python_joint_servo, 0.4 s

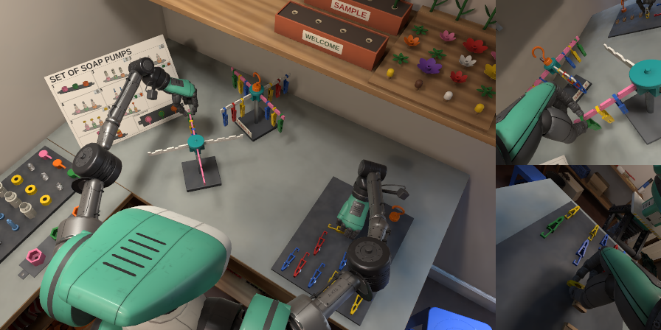R joints 101 37 -108 49 113 -111 -162, 533 -347 24, 0 0 -100, -99 12 0, 0, tips 15 35 124, 16 56 125, 7 44 67, -10 40 59, -21 40 53. L joints 99 29 -60 31 100 -83 -56, 698 261 177, -4 -9 -100, -54 84 -5, 1, tips 15 -35 124, 16 -58 126, 6 -45 63, -10 -43 56, -22 -42 51. Torso joints 179. Base. Camera -103 -246 1181, 54 20 -82, 35 -94 0
right.servo_j([1.765, 0.648, -1.890, 0.860, 1.970, -1.929, -2.827])
right.gripper.move(0.000)
right.move_thumb(0.015, 0.035, 0.124)
right.move_index(0.016, 0.056, 0.125)
right.move_middle(0.007, 0.044, 0.067)
right.move_ring(-0.010, 0.040, 0.059)
right.move_little(-0.021, 0.040, 0.053)
left.servo_j([1.727, 0.501, -1.044, 0.534, 1.738, -1.454, -0.974])
left.gripper.move(0.001)
left.move_thumb(0.015, -0.035, 0.124)
left.move_index(0.016, -0.058, 0.126)
left.move_middle(0.006, -0.045, 0.063)
left.move_ring(-0.010, -0.043, 0.056)
left.move_little(-0.022, -0.042, 0.051)
torso.move(0.179)
base.move(0.000, 0.000, 0.000)

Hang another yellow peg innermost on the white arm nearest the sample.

right.move_thumb(0.016, 0.045, 0.121)
right.move_index(0.017, 0.045, 0.121)
right.move_middle(0.007, 0.045, 0.063)
right.move_ring(-0.010, 0.041, 0.057)
right.move_little(-0.021, 0.041, 0.051)
left.gripper.move(0.006)
left.move_thumb(0.015, -0.031, 0.124)
left.move_index(0.016, -0.062, 0.126)
left.move_middle(0.006, -0.044, 0.063)
